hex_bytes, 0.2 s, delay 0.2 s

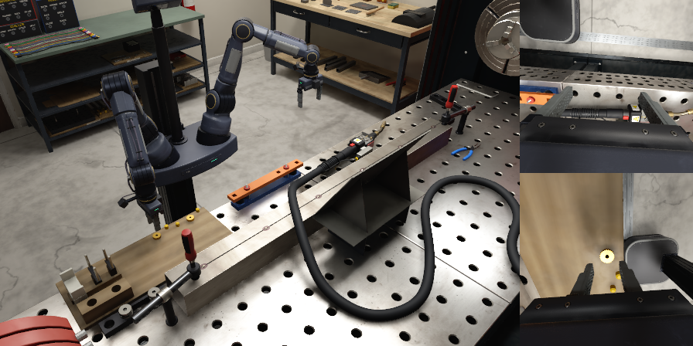R -412 1049 1132, 0 100 0, -64 0 76, 42. L 210 889 1779, 0 100 0, 77 0 64, 110. Base. Camera 1988, -1 59 81, 100 2 0

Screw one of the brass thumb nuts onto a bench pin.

7FF8159188008008009EF800800800800800800000800800800
